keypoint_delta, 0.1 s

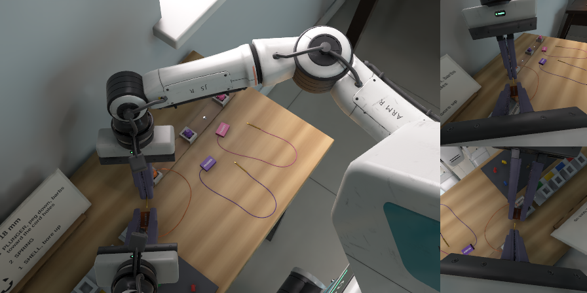R -123 874 313, 2 97 -25, -100 0 -6, 2. L -121 864 258, -5 65 76, 100 0 6, 19. Base. Camera 907, 2 90 43, 100 -2 0

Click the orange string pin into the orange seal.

R500500500495500499504500500 L500500502480500499518500501 B500500500
